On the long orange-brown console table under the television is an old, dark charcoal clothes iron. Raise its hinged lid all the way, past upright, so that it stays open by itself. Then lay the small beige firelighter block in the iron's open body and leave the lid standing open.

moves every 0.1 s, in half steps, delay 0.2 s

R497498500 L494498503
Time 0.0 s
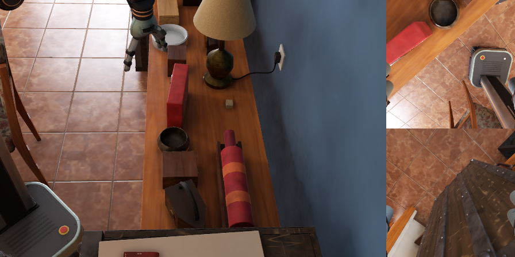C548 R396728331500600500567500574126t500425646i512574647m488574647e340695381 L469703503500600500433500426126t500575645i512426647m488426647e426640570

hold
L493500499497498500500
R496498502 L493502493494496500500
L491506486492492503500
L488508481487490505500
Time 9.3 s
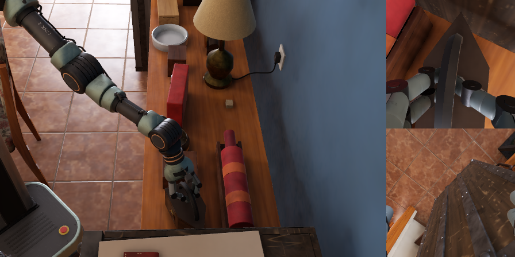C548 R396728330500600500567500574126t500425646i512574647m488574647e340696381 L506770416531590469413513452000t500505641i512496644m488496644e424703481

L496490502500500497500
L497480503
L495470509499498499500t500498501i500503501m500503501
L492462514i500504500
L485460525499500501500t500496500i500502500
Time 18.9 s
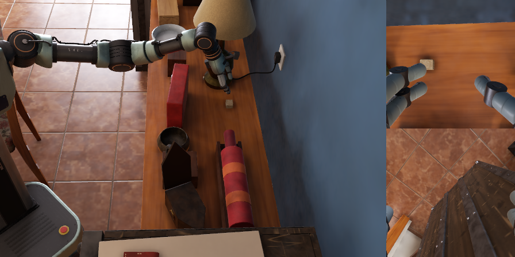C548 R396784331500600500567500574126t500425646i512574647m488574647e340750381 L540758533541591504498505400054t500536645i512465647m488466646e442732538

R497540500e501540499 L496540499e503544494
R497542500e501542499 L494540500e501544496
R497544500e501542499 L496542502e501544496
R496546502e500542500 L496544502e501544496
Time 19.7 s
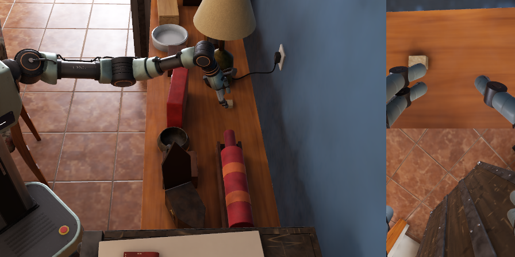C548 R396802331500600500567500574126t500425646i512574647m488574647e340768381 L540776533541591504498505400054t500536645i512465647m488466646e442751538

R497506500 L496504502
hold
L496498502
hold
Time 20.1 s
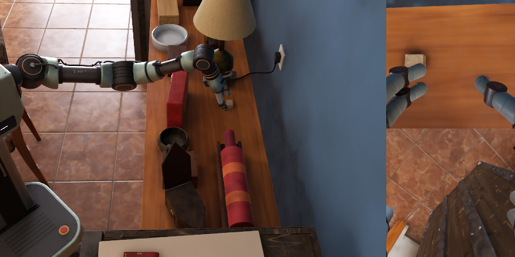C548 R396805330500600500567500574126t500425646i512574647m488574647e340773381 L540779533541591504498505400054t500536645i512465647m488466646e443755538

hold
L503504514501498501500
L509512531503496500500
L516520548503496500500
L515528560503494500500
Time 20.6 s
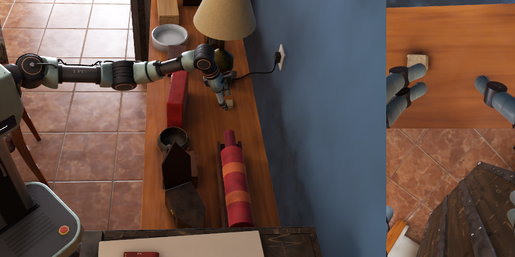C548 R396805330500600500567500574126t500425646i512574647m488574647e340773381 L541780535540591505499506400054t500536645i512465647m488466646e443755537

L509534561
L506538552500496497500
L505544532497498497500
L508546515t500496500i500504500m500504500
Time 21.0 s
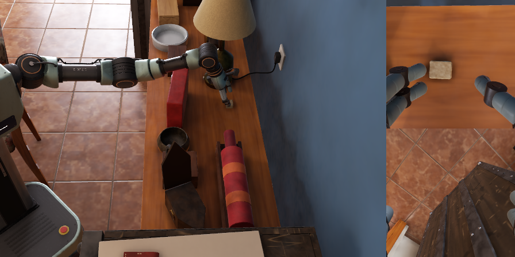C548 R396805331500600500567500574126t500425646i512574647m488574647e340773381 L544786547540591507502507400054t500536645i512465647m488466646e444752538

L509540503t500488500i500512500m500512500
L506530500i500512500
L501520499t500498500i500502500m500502500
L497510500t500494499i500505499m500505499
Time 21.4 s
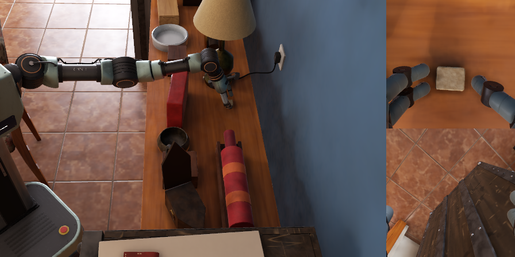C548 R396805330500600500567500574126t500425646i512574647m488574647e340773381 L547796550540591506502505400037t500527645i512473647m488474647e444750537

L497502500t500499500i500502500m500501500
Lt500493499i500506499m500506499
Lt500490497i500509498m500508498
Lt500487496i500510497m500510497
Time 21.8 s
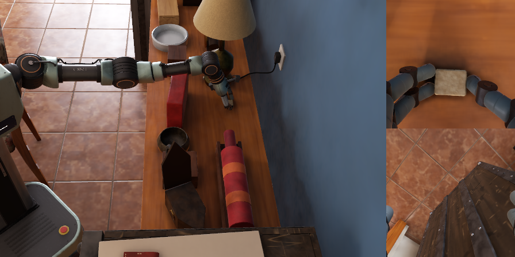C548 R396805331500600500567500574126t500425646i512574647m488574647e340773381 L547798550540591506503506400033t500525645i512475647m488476646e445750536

L493496499
L491484495i500510497
L487470491
L482454484m500509498
L477444478
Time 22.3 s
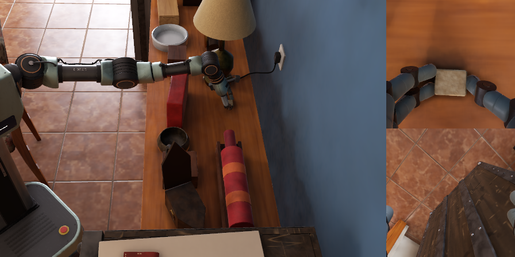C548 R396805331500600500567500574126t500425646i512574647m488574647e340773381 L547797549540591506502506400031t500524645i512477646m488477646e444750536

L477440475
L478444479
L482454484
L487468488
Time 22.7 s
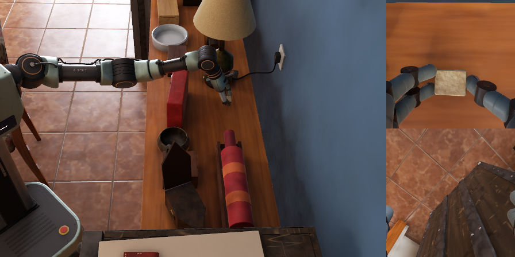C548 R396805331500600500567500574126t500425646i512574647m488574647e340773381 L544787545541591506503506400031t500524645i512477646m488477646e443754540

L493482493
hold
hold
hold
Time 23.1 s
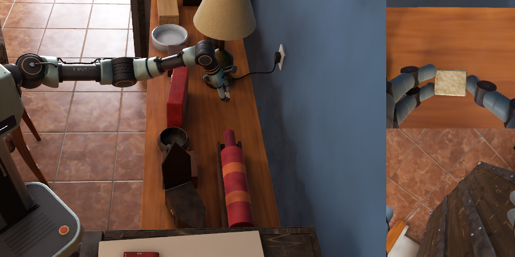C548 R396805331500600500567500574126t500425646i512574647m488574647e340773381 L542780543541591506503506400030t500524645i512477646m488477646e443753540

L494490480500502500500
L492480459497504500500
L489468432497506500500
L487458417500508500500
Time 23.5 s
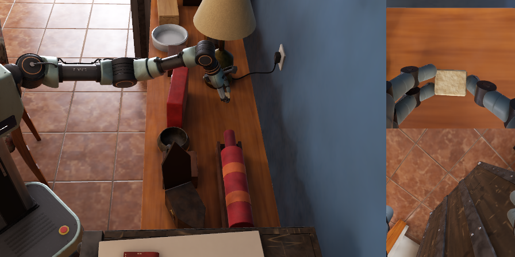C548 R396805331500600500567500574126t500425646i512574647m488574647e340773381 L542779540540591506502505400030t500524645i512477646m488477646e443753540

L483454404500510500500
L481454403497510500500
L480452399497510500500
L481452400499510499500
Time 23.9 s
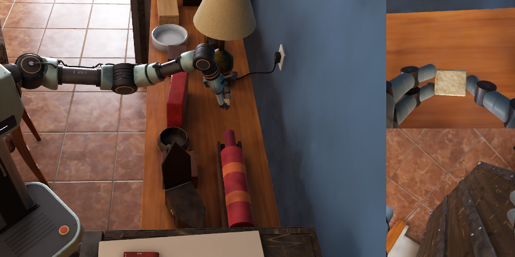C548 R396805330500600500567500574126t500425646i512574647m488574647e340773381 L540772522541591502496504400030t500524645i512477646m488477646e445753532

L480454399500510500500
L477454399499510501500
L476456400499510501500
L477454399499512499500
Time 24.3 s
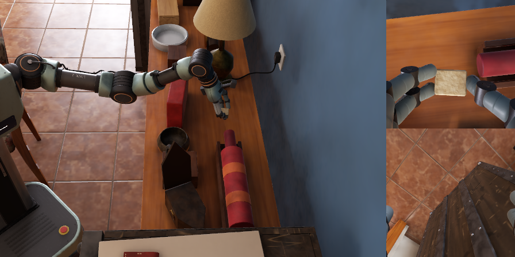C548 R396805331500600500567500574126t500425646i512574647m488574647e340773381 L536762501541591499488504401030t500524645i512477646m488477646e446752519

L476456400499512499500
L473458400500510500500
L471460399500510500500
L470462398500510500500
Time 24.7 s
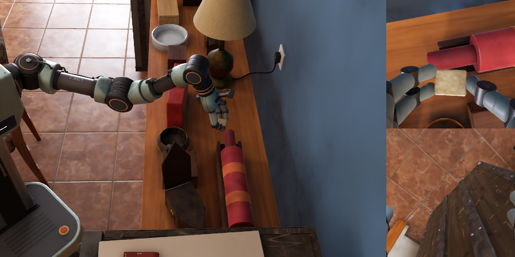C548 R396805331500600500567500574126t500425646i512574647m488574647e340773381 L532753480540591494480503402030t500524645i512477646m488477646e446746504

L467466398500510500500
L467470398500510500500
L466474396500510500500
L463482396500512500500
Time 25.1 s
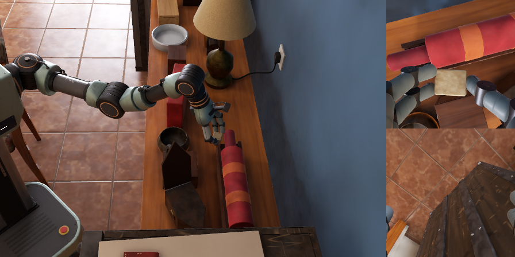C548 R396805330500600500567500574126t500425646i512574647m488574647e340773381 L526746458539592492473503404030t500524645i512477646m488477646e443739490

L459496398500512500500
L456510398500512500500
L455530408500512497500
L453548415500512497500
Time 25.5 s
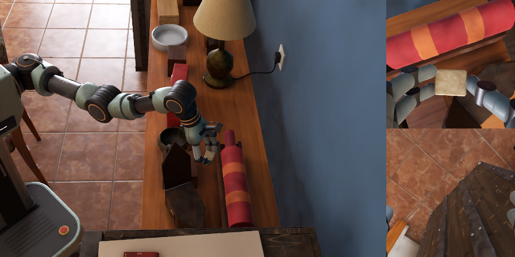C548 R396805330500600500567500574126t500425646i512574647m488574647e340773381 L519744436538592489466504406030t500524645i512477646m488477646e438731478

L455568431500510500500
L460578446500510500500
L469588466500510500500
L482584481499510499500
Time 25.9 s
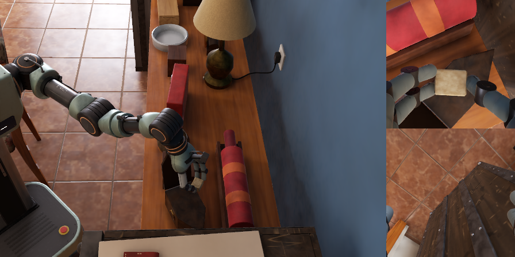C548 R396805330500600500567500574126t500425646i512574647m488574647e340773381 L509758417538592487457504410030t500524645i512477646m488477646e431742468

L490570493
L494554500500504500500
L496532502
L497520503
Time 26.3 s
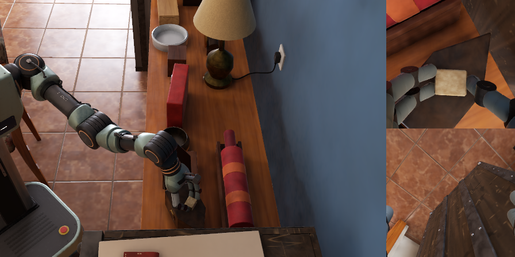C548 R396805330500600500567500574126t500425646i512574647m488574647e340773381 L507772414538591485453504412030t500524645i512477646m488477646e429753469

L499510501
L499502501
hold
hold
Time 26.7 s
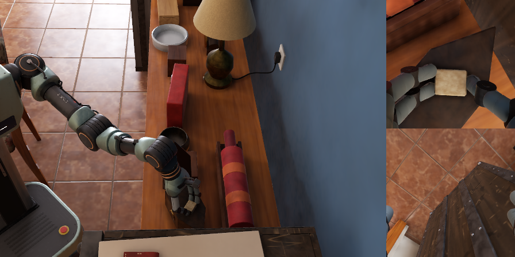C548 R396805330500600500567500574126t500425646i512574647m488574647e340773381 L507777414538591484453504412030t500524645i512477646m488477646e429757469

hold
hold
L499496504
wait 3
Lt500494498i500505499m500505499
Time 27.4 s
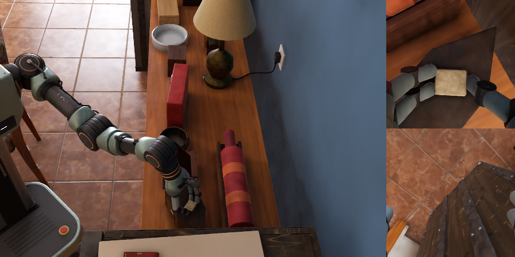C548 R396805330500600500567500574126t500425646i512574647m488574647e340773381 L507777414538591484453504412030t500524645i512477646m488477646e429757469

Lt500501500i500501500m500501500
Lt500502500i500498500m500499500
Lt500502500i500497500m500497500
Lt500503500i500496500m500496500
Lt500502500
Lm500497500
Lt500501500i500498500
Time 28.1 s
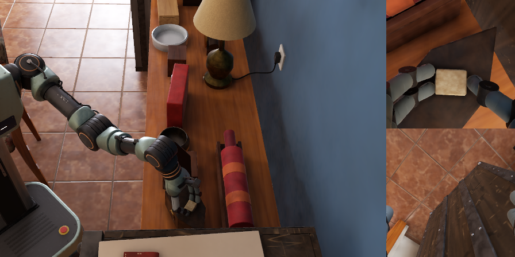C548 R396805330500600500567500574126t500425646i512574647m488574647e340773381 L507777415538591484453504412036t500527645i512474647m488475646e429757469

L497490503501500499500t500506500i500494500m500494500
L496476502
L493456502t500508500i500493500m500492500
L493436502t500510500i500491500m500490500
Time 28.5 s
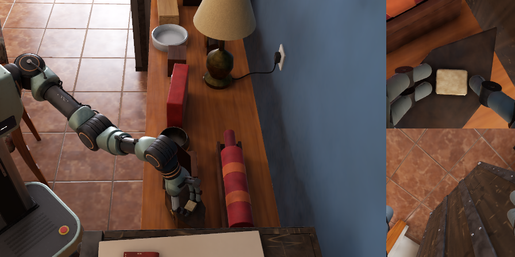C548 R396805330500600500567500574126t500425646i512574647m488574647e340773381 L507776415538591485453505412045t500531645i512470647m488470646e429756469

L493420502i500492500
L489410500
L486412498
L483420498
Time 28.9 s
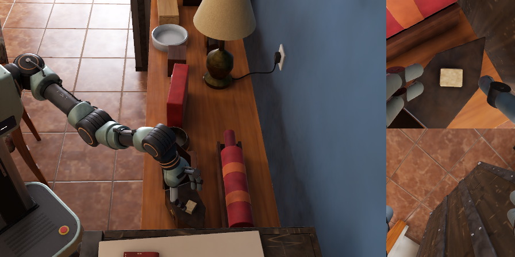C548 R396805330500600500567500574126t500425646i512574647m488574647e340773381 L506762415538591485453505412064t500541645i512461647m488460647e430749468

L484436499
L487454499
L492472500
hold
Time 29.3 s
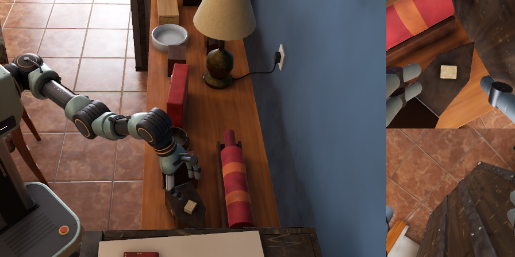C548 R396805330500600500567500574126t500425646i512574647m488574647e340773381 L504747414538591485453505412066t500542645i512459647m488459646e430737466

L497496503
hold
hold
hold
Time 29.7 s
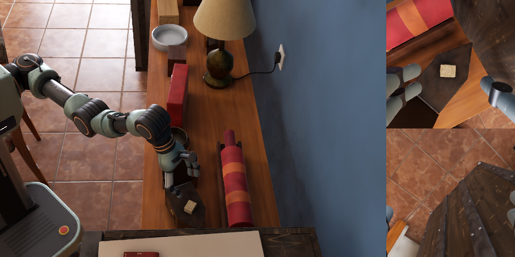C548 R396805330500600500567500574126t500425646i512574647m488574647e340773381 L503745414538591485453505412066t500542645i512459647m488459646e429734465

hold
hold
hold
hold
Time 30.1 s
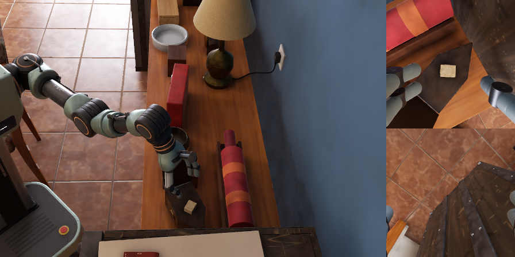C548 R396805330500600500567500574126t500425646i512574647m488574647e340773381 L503745414538591485453505412066t500542645i512459647m488459646e429734465

hold
hold
hold
hold
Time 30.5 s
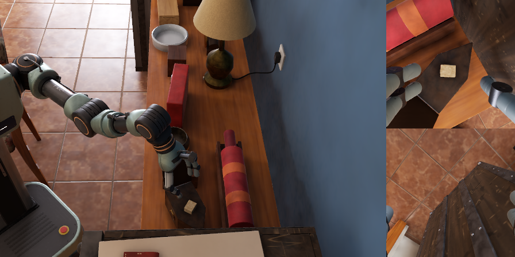C548 R396805330500600500567500574126t500425646i512574647m488574647e340773381 L503745414538591485453505412066t500542645i512459647m488459646e429734466

done
